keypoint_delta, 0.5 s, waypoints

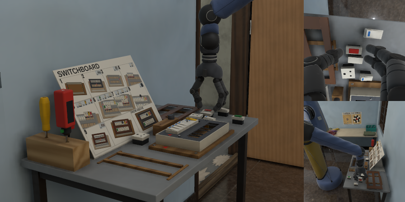R 226 413 1644, 0 100 0, 86 0 -51, 53, tips 0 -39 176, 15 37 178, -15 37 178. Camera 467, 0 23 97, 100 2 0

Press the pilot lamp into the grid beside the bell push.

R506506495497500503504500497i500500500m500499500
